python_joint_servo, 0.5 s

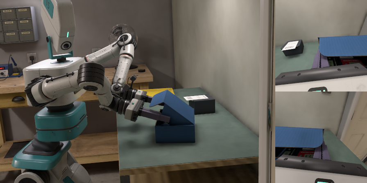R joints 111 32 -129 134 14 -90 128, 542 -151 101, 96 -6 -29, -8 -99 -8, 2. L joints 117 10 -129 125 28 -89 139, 546 63 102, 96 3 -29, 5 -100 8, 2. Torso joints 275. Base. Camera 625 -1552 548, -14 96 -23, 99 12 -7
right.servo_j([1.937, 0.554, -2.246, 2.331, 0.250, -1.570, 2.234])
right.gripper.move(0.002)
left.servo_j([2.036, 0.170, -2.259, 2.174, 0.490, -1.557, 2.424])
left.gripper.move(0.002)
torso.move(0.275)
base.move(0.000, 0.000, 0.000)

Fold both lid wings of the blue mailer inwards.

right.servo_j([1.915, 0.559, -2.235, 2.319, 0.234, -1.570, 2.222])
right.gripper.move(0.004)
left.servo_j([2.012, 0.165, -2.261, 2.164, 0.464, -1.583, 2.425])
left.gripper.move(0.014)
